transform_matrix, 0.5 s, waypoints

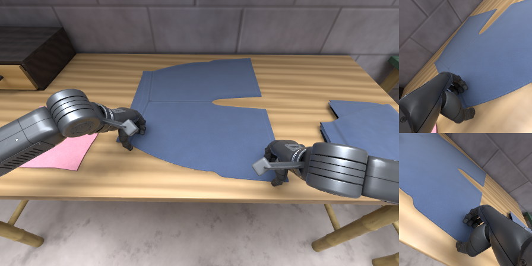R 410 -190 15, 1 0 -100, 100 -1 1, 46, tips 15 16 124, 21 77 125, 4 77 125, -12 78 122, -28 80 109. L 519 191 16, 1 0 -100, -95 31 -1, 46, tips 15 -16 125, 21 -77 125, 4 -78 125, -12 -79 122, -28 -80 109. Base. Head 0 40. Camera 155 0 464, 65 0 -76, 0 -100 0
right matrix: 0.010 1.000 0.011 0.410 1.000 -0.010 -0.002 -0.190 -0.002 0.011 -1.000 0.015; gripper: 0.046; thumb: 0.015 0.016 0.124; index: 0.021 0.077 0.125; middle: 0.004 0.077 0.125; ring: -0.012 0.078 0.122; little: -0.028 0.080 0.109
left matrix: -0.306 -0.952 0.007 0.519 -0.952 0.306 0.001 0.191 -0.003 -0.006 -1.000 0.016; gripper: 0.046; thumb: 0.015 -0.016 0.125; index: 0.021 -0.077 0.125; middle: 0.004 -0.078 0.125; ring: -0.012 -0.079 0.122; little: -0.028 -0.080 0.109
base: 0.000 0.000 0.000
head: -0.001 0.700

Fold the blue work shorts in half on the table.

right matrix: 0.010 1.000 -0.002 0.410 1.000 -0.010 -0.003 -0.190 -0.003 -0.002 -1.000 0.011; gripper: 0.033; thumb: 0.015 0.023 0.124; index: 0.021 0.069 0.126; middle: 0.004 0.070 0.125; ring: -0.012 0.070 0.122; little: -0.028 0.073 0.109
left matrix: -0.306 -0.952 0.000 0.519 -0.952 0.305 0.002 0.191 -0.002 0.001 -1.000 0.013; gripper: 0.032; thumb: 0.015 -0.025 0.125; index: 0.021 -0.069 0.126; middle: 0.004 -0.071 0.125; ring: -0.012 -0.070 0.122; little: -0.028 -0.073 0.109
